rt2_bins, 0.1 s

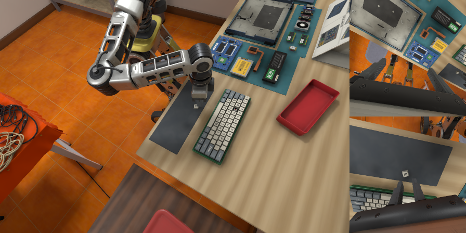R 314 -432 872, 1 1 -100, -11 99 0, 24. L 403 -14 1090, 0 0 -100, 0 -100 0, 110. Base. Camera 363 -791 1424, -20 43 -88, 97 23 -11

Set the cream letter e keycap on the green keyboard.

0 125 127 127 128 128 129 199 128 128 128 128 128 128 0 128 128 128
